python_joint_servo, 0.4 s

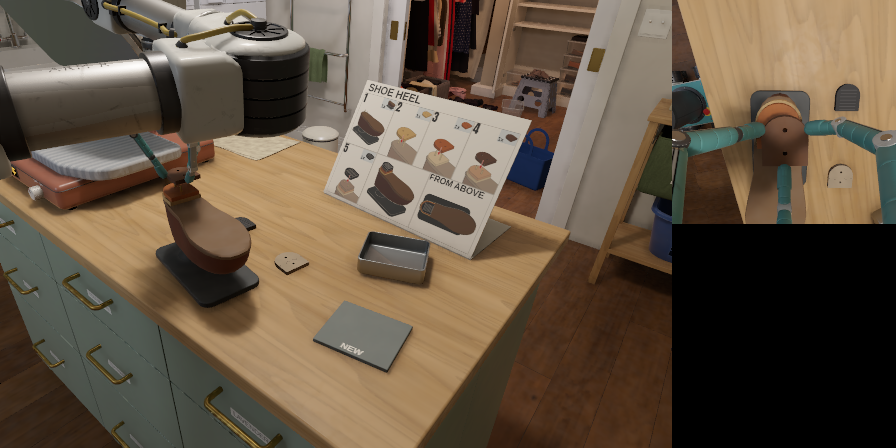R joints 91 26 -83 112 93 -97 128, 506 0 177, 0 -1 -100, 75 -66 1, 47, tips 0 -29 199, 27 15 199, -26 16 199. Torso joints 429. Base. Camera 44 -702 543, 69 51 -51, 61 -79 4
arm.servo_j([1.590, 0.453, -1.449, 1.963, 1.621, -1.693, 2.231])
arm.gripper.move(0.047)
arm.move_thumb(0.000, -0.029, 0.199)
arm.move_index(0.027, 0.015, 0.199)
arm.move_middle(-0.026, 0.016, 0.199)
torso.move(0.429)
base.move(0.000, 0.000, 0.000)

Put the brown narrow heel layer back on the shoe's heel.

arm.servo_j([1.583, 0.448, -1.451, 1.977, 1.620, -1.687, 2.250])
arm.gripper.move(0.033)
arm.move_thumb(0.000, -0.014, 0.195)
arm.move_index(0.007, 0.002, 0.193)
arm.move_middle(-0.006, 0.004, 0.193)
